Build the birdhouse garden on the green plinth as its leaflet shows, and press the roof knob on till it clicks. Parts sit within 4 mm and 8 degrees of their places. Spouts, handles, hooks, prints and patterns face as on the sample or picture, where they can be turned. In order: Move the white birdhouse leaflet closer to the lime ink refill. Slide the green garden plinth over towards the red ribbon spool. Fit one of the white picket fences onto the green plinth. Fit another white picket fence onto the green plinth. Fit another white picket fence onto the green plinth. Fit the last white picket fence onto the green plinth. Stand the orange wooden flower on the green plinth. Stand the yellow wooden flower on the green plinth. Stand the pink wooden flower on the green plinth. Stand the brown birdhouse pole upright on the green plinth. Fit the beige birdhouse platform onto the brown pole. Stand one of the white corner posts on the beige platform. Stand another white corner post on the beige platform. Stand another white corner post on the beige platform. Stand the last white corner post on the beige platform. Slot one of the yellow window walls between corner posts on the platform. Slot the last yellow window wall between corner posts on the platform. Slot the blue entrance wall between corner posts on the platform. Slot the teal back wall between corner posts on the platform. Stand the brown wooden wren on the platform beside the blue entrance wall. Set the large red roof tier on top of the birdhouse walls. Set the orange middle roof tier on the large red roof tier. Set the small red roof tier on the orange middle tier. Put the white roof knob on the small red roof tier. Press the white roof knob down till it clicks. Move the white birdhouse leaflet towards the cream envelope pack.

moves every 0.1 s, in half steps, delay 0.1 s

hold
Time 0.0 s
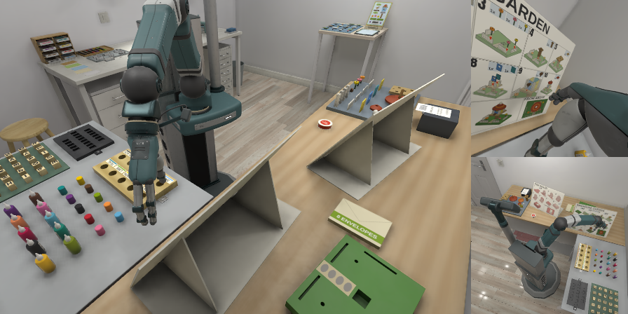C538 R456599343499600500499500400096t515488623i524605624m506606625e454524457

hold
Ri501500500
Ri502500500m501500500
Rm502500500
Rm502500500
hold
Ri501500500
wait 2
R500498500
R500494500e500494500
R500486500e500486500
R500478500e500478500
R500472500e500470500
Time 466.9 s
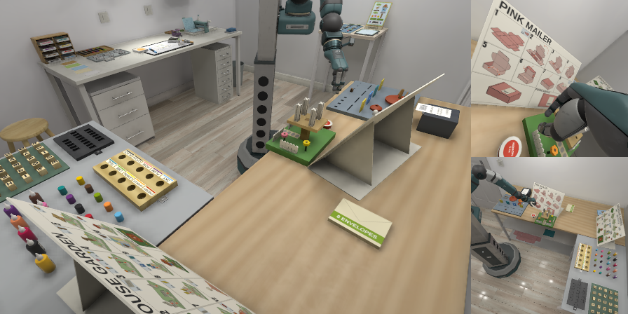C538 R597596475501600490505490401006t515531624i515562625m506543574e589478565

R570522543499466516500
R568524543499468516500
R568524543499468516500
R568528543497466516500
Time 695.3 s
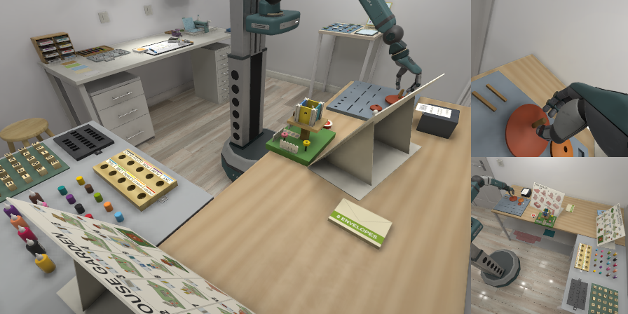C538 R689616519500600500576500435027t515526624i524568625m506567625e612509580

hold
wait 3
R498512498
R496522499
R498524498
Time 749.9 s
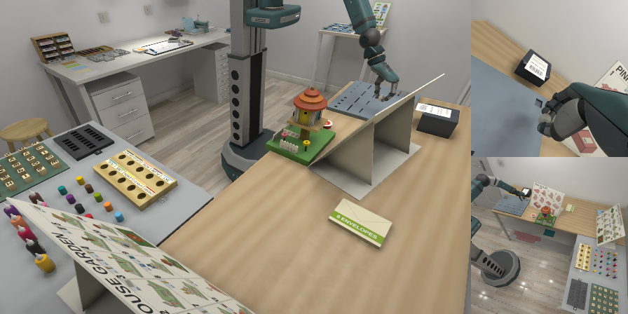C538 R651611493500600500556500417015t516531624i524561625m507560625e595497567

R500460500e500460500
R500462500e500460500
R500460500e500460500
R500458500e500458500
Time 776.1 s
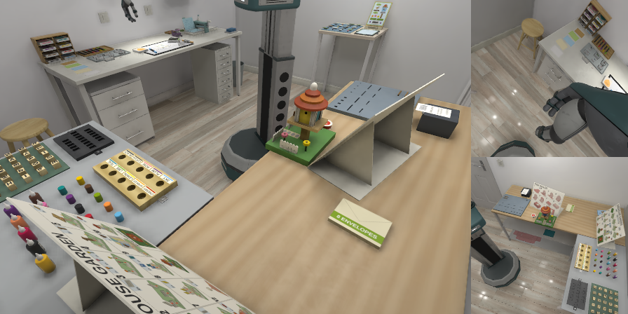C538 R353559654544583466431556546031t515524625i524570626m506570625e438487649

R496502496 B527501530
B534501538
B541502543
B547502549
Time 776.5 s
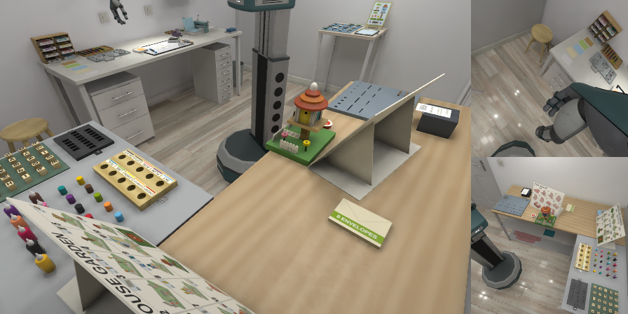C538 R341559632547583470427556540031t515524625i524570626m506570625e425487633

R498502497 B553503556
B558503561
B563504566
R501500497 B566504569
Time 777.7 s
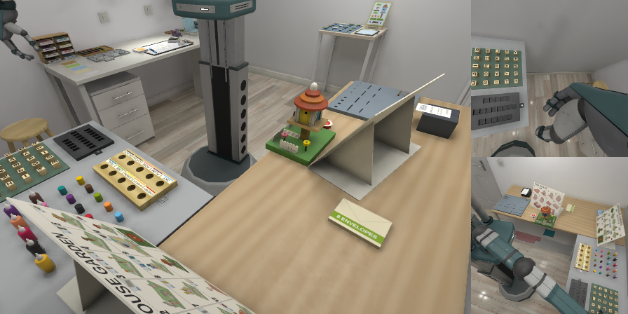C538 R318560470556583504418556490031t515524625i524570626m506570625e386487518

B564505568
B561504563
B557504557
B551503553
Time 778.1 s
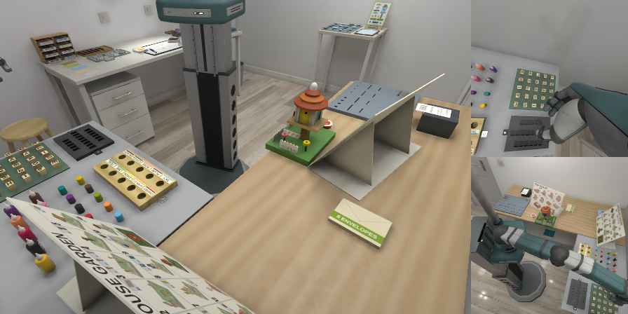C538 R333559418554583515421556473031t515524625i524570626m506570625e389487480

B545503546
B538502539
R499498504 B532502532
B524502525
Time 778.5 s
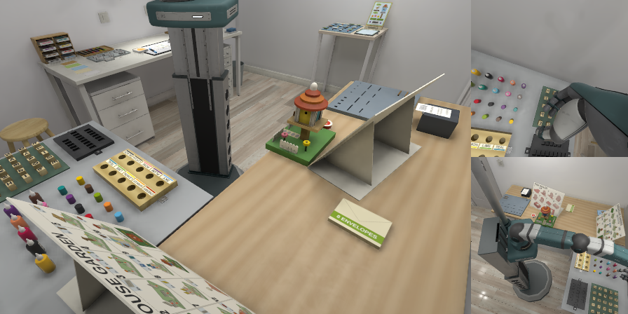C538 R348560385551583522426556463031t515524625i524570626m506570625e395487456

B517501517
R499498504 B509501508
hold
hold
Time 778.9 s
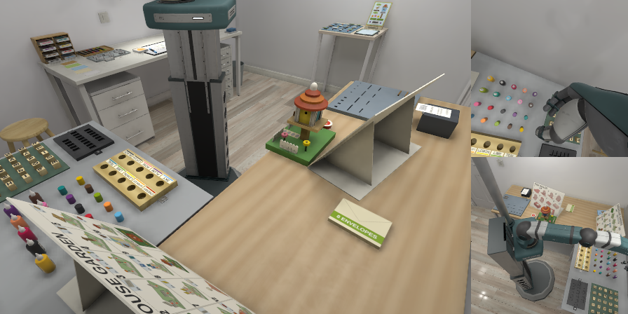C538 R353560375550583524427556460031t515524625i524570626m506570625e397487450

hold
hold
hold
hold
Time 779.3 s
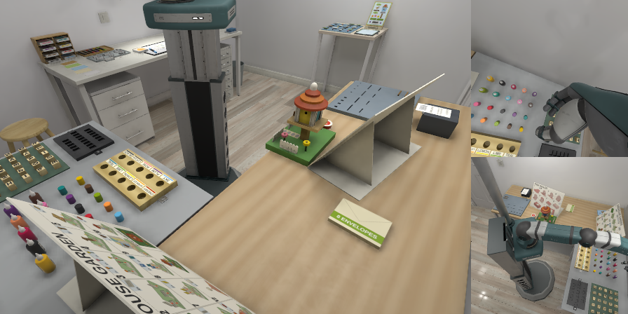C538 R354559375550583524427556460031t515524625i524570626m506570625e397487450

hold
hold
B500500500 E506499
E524499
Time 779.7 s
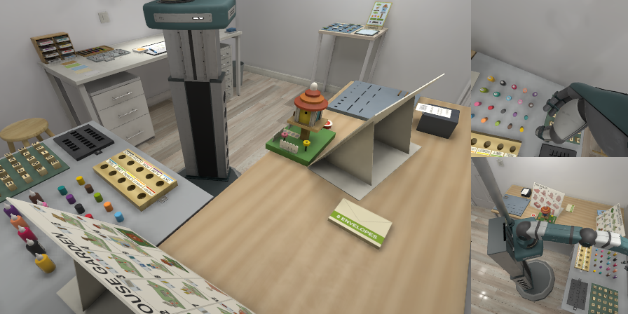C538 R354559375550583524428556460031t515524625i524570626m506570625e397487450

E552498
E585497
E615496
E639495
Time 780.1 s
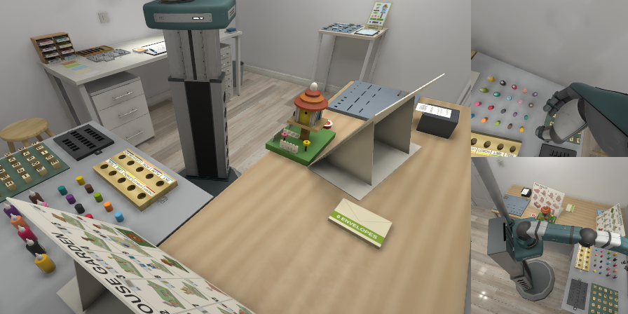C538 R354559375550583524428556460031t515524625i524570626m506570625e397487450

E653494
E657494
E650495
E633495
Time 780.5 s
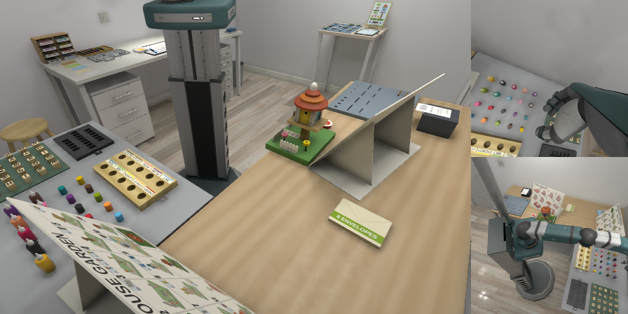C538 R354559375550583524428556460031t515524625i524570626m506570625e397487450

E607496
E573497
hold
hold
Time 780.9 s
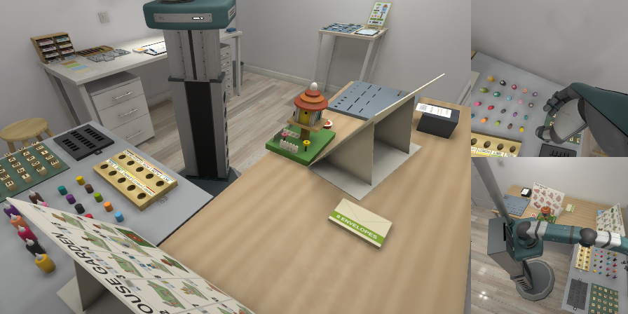C538 R354559375550583524428556460031t515524625i524570626m506570625e397487450

hold
hold
hold
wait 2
B502500502
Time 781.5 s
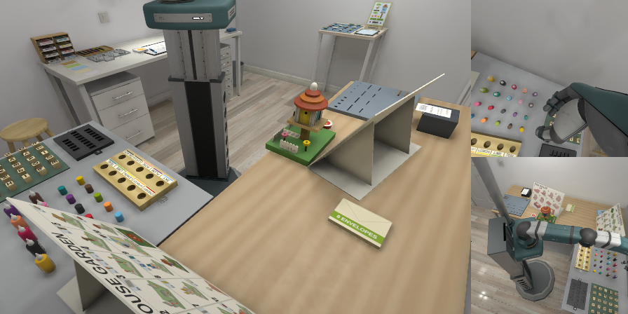C538 R354559375550583524428556460031t515524625i524570626m506570625e397487450

B511500511
B523500525
R503502492 B536501537
R503504492 B547502547
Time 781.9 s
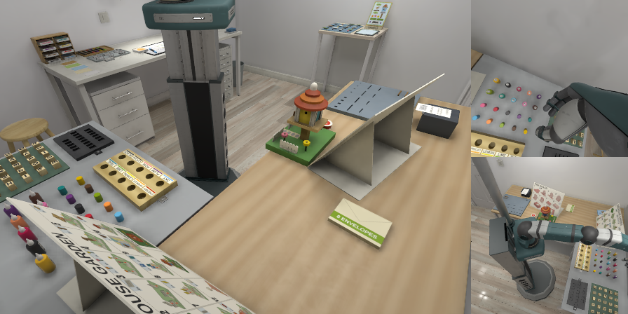C538 R362559365549583527430556456031t515524625i524570626m506570625e402487438

R503502496 B556502557
B562503563
R502500499 B565504569
B564504571
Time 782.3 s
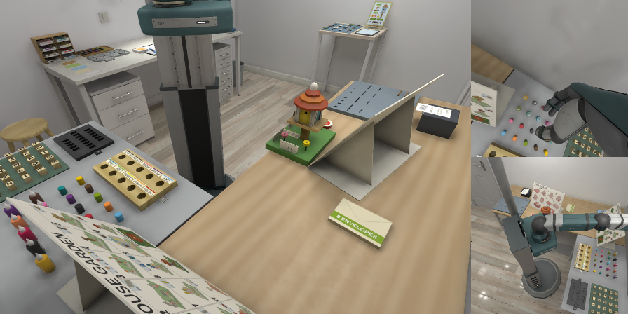C538 R393559327544583535439556444031t515524625i524570626m506570625e420486406

R504500500 B561504567
R501498503 B557503562
B549502553
B539502542
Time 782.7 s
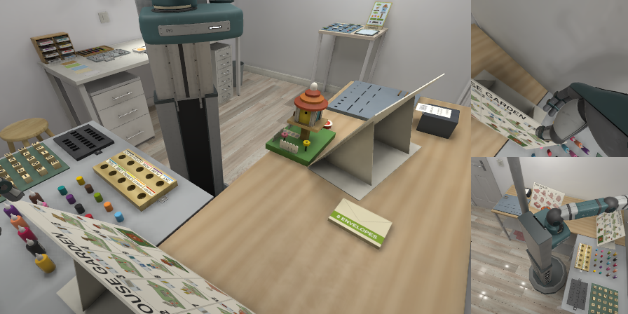C538 R433560295536583543451556433031t515524625i524570626m506570625e443487379

R495498504 B527501531
B514501515
R492496504
hold
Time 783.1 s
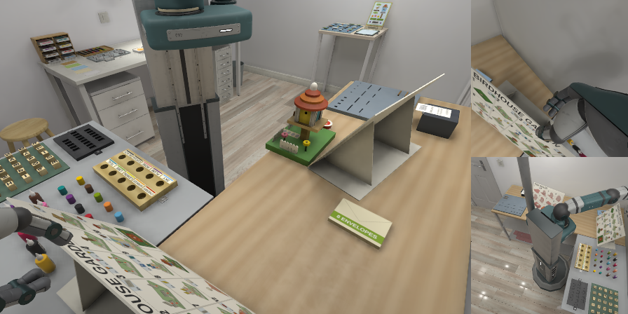C538 R449560285532583546456556430031t515524625i524570626m506570625e451487371

R499498502
hold
hold
hold
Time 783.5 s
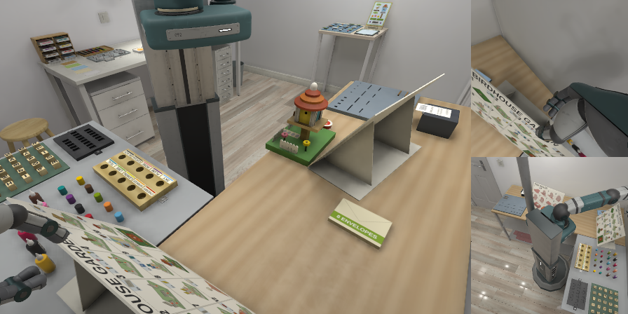C538 R449559285533583545456556430031t515524625i524570626m506570625e451487371

hold
hold
R500504500
R499518504
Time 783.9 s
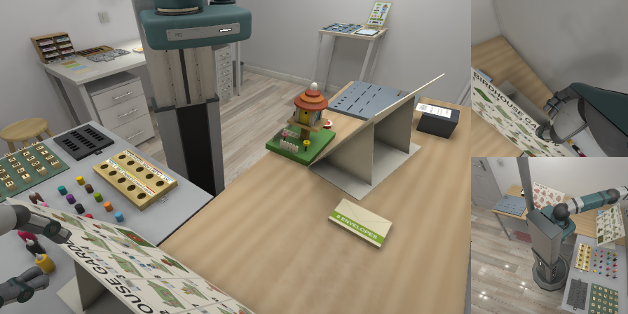C538 R449559285532583545456556430031t515524625i524570626m506570625e451487371

R497532508503500500500
R498534506
R499530504503502500500
R499518504
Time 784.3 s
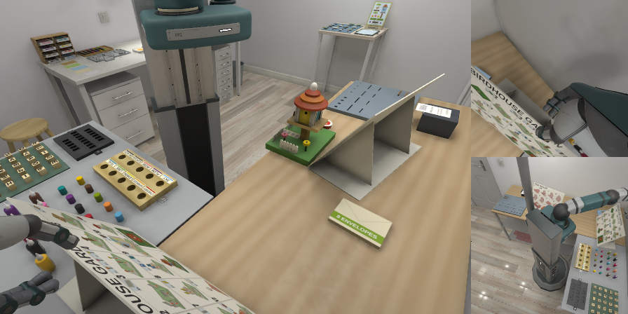C538 R449565286533582547456557431031t515524625i524570626m506570625e451489371

R499510504
hold
hold
hold
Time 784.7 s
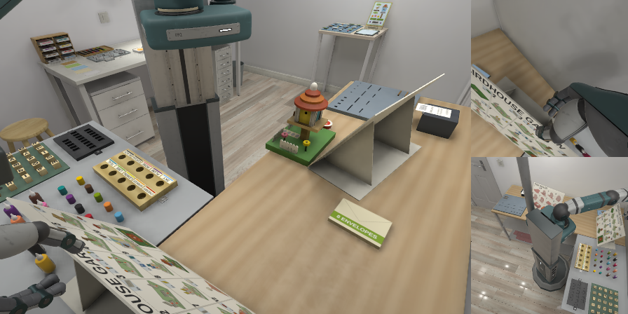C538 R449567287533582547455557431031t515524625i524570626m506570625e451489371

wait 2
R504512505
R508524513500498500500
R510530517
R511526515
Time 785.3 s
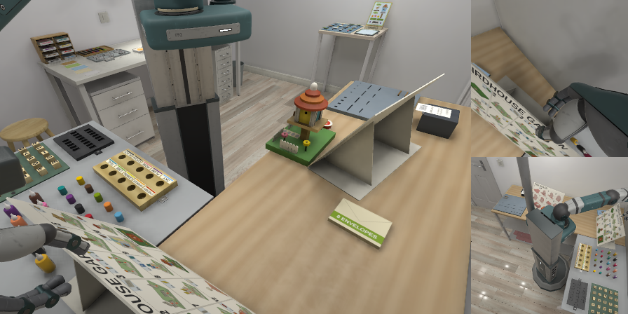C538 R450571289533582547456557431031t515524625i524570626m506570625e451487371

R511526515
R508522513
R504514508
hold
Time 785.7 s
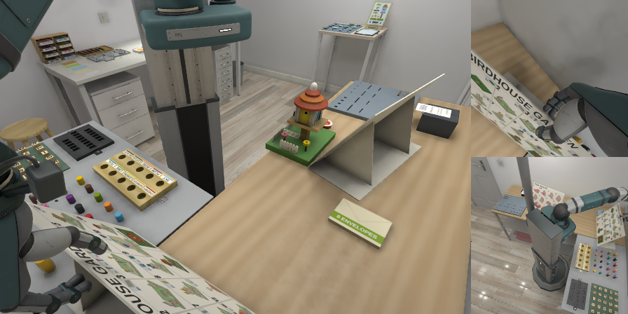C538 R452576292533582547456557431031t515524625i524570626m506570625e452485372

hold
Rt500506500i500494500m500495500
hold
Rt500506500i500493500m500495500
Rt500505500i500493500m500495500
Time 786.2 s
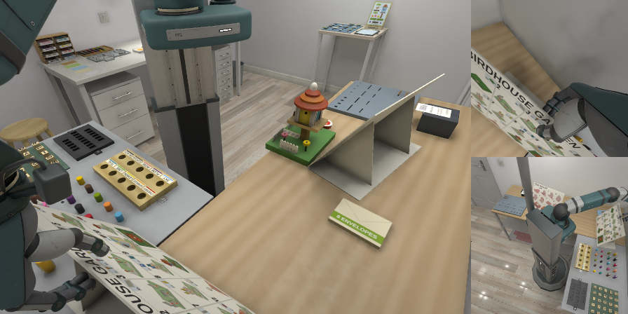C538 R452576292533582547456557431022t515529625i524565626m506566625e452485372

Rt500505500i500494500m500495500
Rt500505500i500493500m500495500
Rt500505500i500493500m500494500
Rt500506500i500493500m500494500
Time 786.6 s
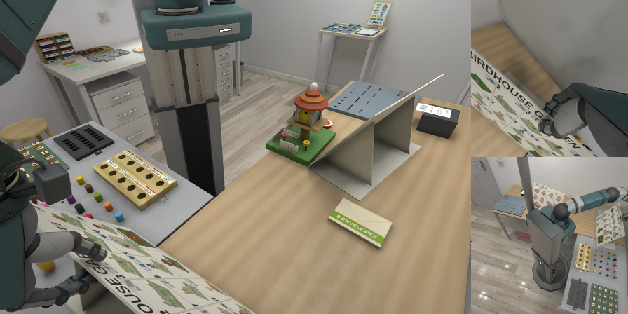C538 R452576292533582547456557431010t515534625i524558626m506560626e452485372

Rt500506499i500494499m500494499
Rt500502500m500494500
Rt500508497i499495498m500497498
Rt502522491i497488495m499492495
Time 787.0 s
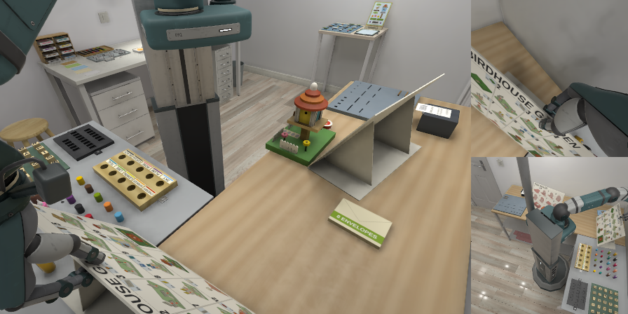C538 R452576292533582547456557431001t515537625i524553626m506553626e452485372

Rt504534482i495482492m499487491
Rt505537479i494480490m498485491
Rt505536480
Rm502486492
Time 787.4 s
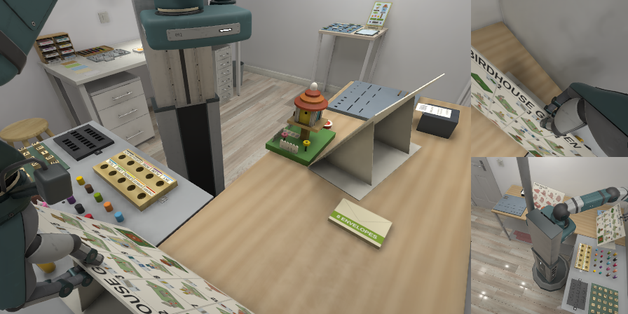C538 R452576292533582547456557431000t514540624i522552626m504552624e452484372

hold
Rt505535481
hold
R500496500
R500482500
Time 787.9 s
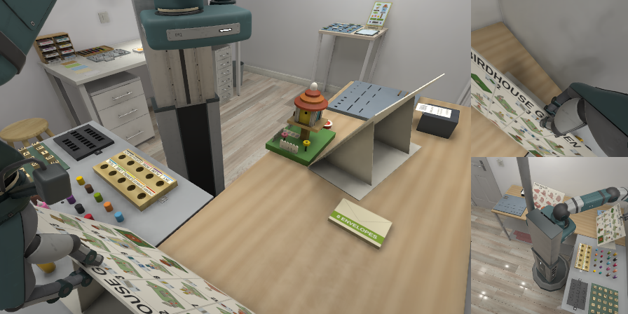C538 R452576292533582547456557431000t515540624i523552626m507552624e452484372

R500464500
R500450500
R499444502
R499444502
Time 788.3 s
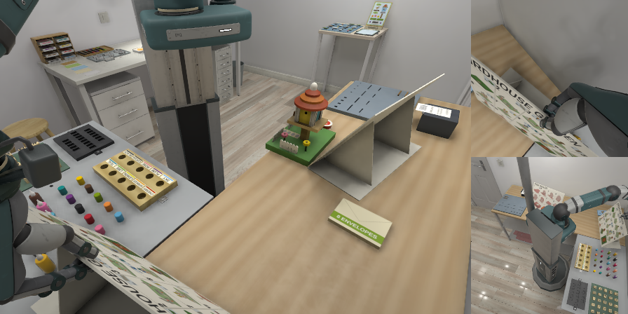C538 R452569292533582547456557431000t515540624i523551626m508552624e452479373

R502446501
R511448505503494500500
R522452513503486500500
R537468524502474501500
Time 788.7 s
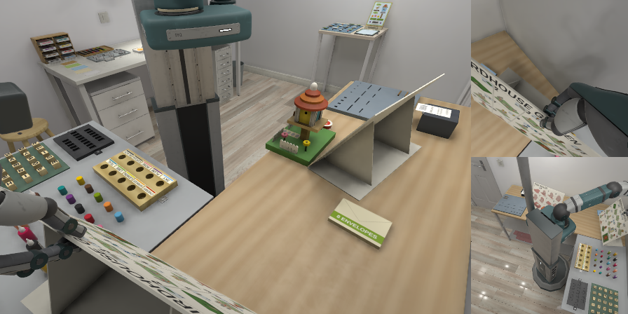C538 R453558292531582548458557430000t515540624i523551626m508552624e453472375

R549482532502466501500
R553494535502464501500
R552500537502464501500
R552502537503462500500
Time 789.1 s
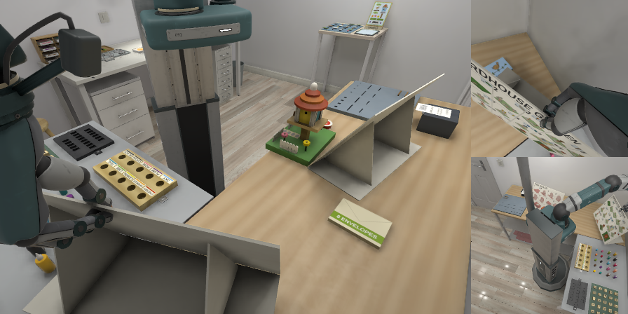C538 R463555299518582554475557422000t515540624i523551625m508552624e459463378

R552502537503462500500
R551502536502462501500
R551502536500462500500
R549502537502464501500
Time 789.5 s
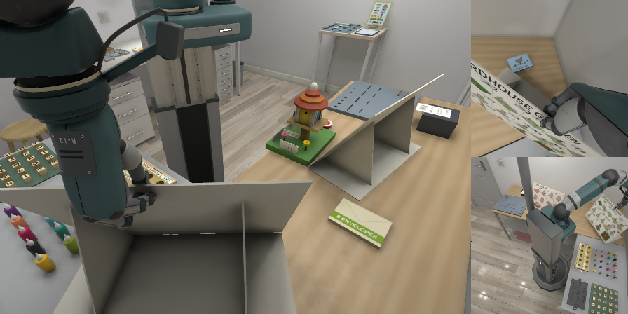C538 R473556307502582558498558418000t515540624i523551625m508552624e465458381

R548502536503464500500
R549504535503462500500
R550504533502462501500
R549504535500462500500
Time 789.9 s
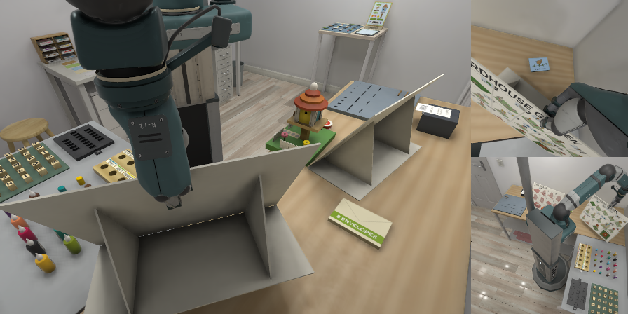C538 R483557314485581556520558421000t515540624i523551625m508552624e471454384

R547502533502462501500
R547502533503464500500
R547504533503464500500t506536480i495481491
R546504532502464501500
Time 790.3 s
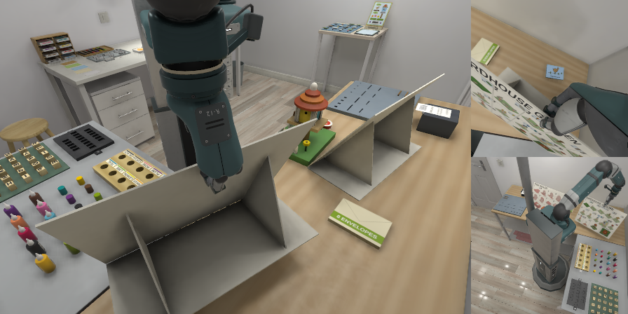C538 R492559321470581550540558430000t515540624i523551625m508552624e477452387

R546504532500464500500
R542508530500464500500
R536514528503468500500
R525522520503480500500
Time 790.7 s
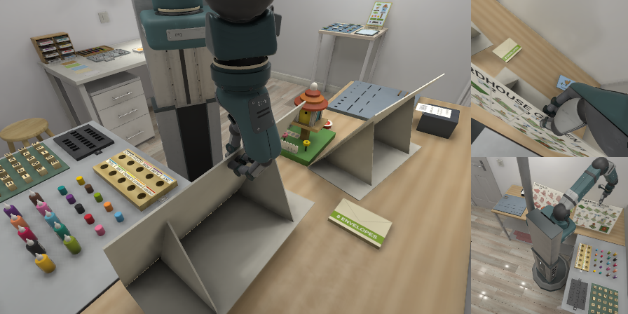C538 R501561328458581540557558443000t515540624i524551626m508553624e482450390

R515522510503490500500
R507516505500496500500
R502508501500498500500
hold
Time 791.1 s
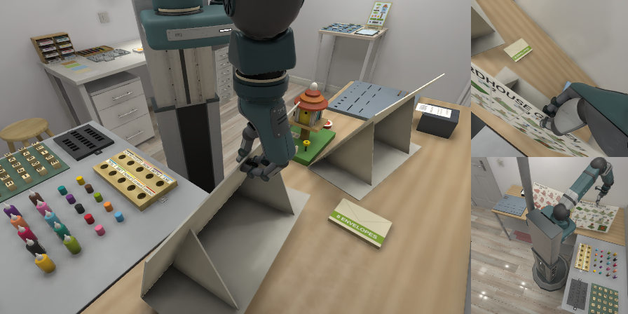C538 R504565330455581537561559447000t515540624i525551626m508553624e484452389

Rt507536480i494483491m497485491
hold
hold
hold
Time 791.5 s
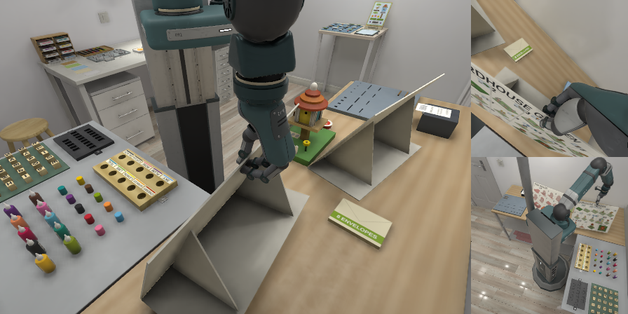C538 R504565330454581537562559448000t515540624i525551625m507553624e484452389

R486506495506504502500
R474514489509510504500
R468518487509514504500
R472518488508512503500
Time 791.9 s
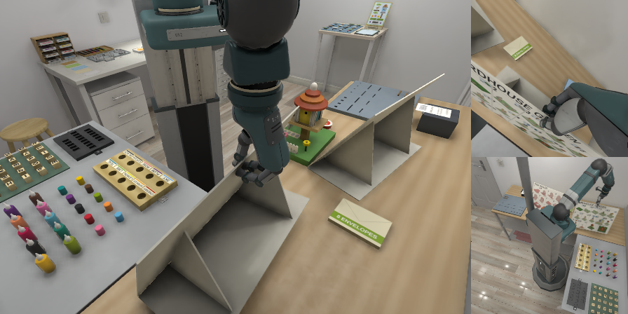C538 R500567328455579543558562447000t515540624i525551625m507553624e482456386

R485516494
R498514499503502502500
R508512503502500501500
R512512504500498500500
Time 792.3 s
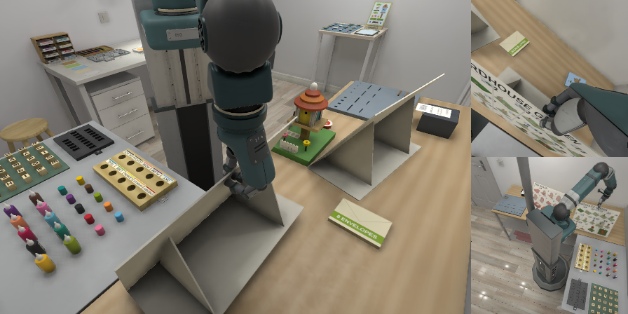C538 R498571327456577547555564447000t515540624i525551625m507553624e482459383

R514510505500496500500
R511510505
R512510504502498501500
R510508503502498501500
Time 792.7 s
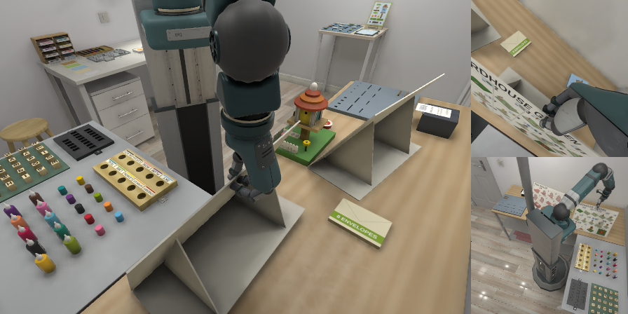C538 R500574328455577546556564448000t516540624i525551625m507552624e483461383

R506504502
R502500501500498500500
hold
Rt507536480i493481491m498486492
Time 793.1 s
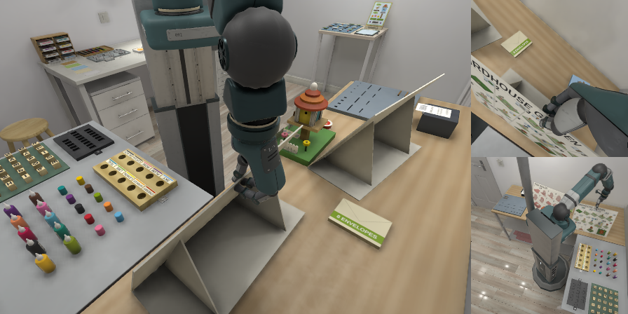C538 R501575329455577545557564448000t516540624i525551625m507552624e484461383

hold
hold
R499500502500500500500t503519492i496490496m499493496
Rt499500500i500500499m499500500
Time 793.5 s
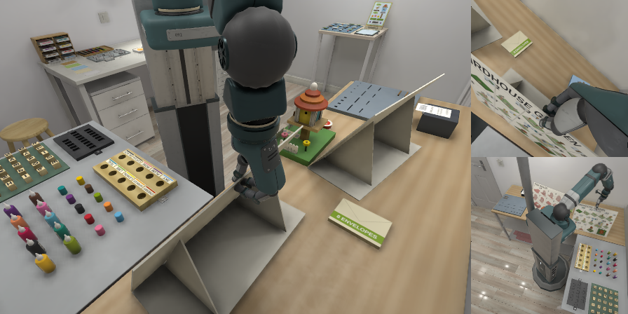C538 R501575329455577545557564448000t516540624i525551626m507552624e484461383

Rt500498500i501502500m500502500
Rt500496500i501505500m500504500
Rt500490499i500511499m500511500
Rt500485500i499519499m500518501
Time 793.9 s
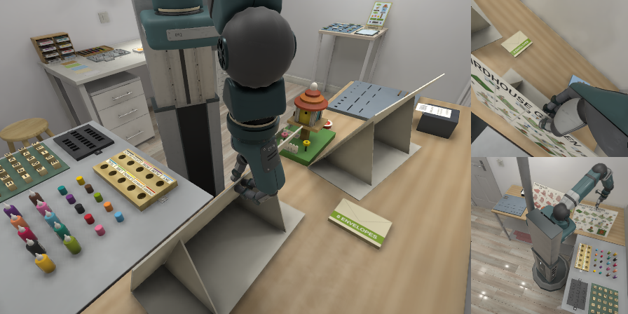C538 R501575329455577545557564448005t516536624i525556626m507556624e484461383

Rt499489500i499518498m500519500
Ri498514498m499515500
R500500500i499502500m499502500
Ri500497501m499495501
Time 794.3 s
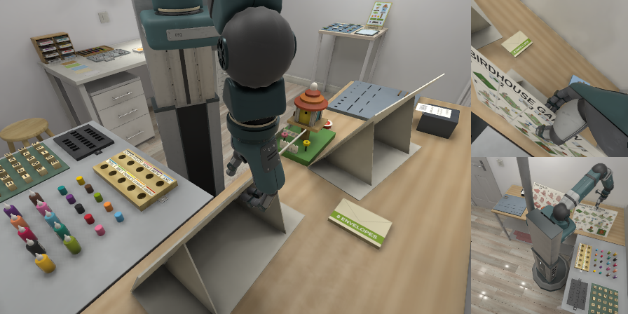C538 R501575329455577545557564448037t515524624i524575624m507577624e484461383

Ri500495502
hold
Ri500498500
hold
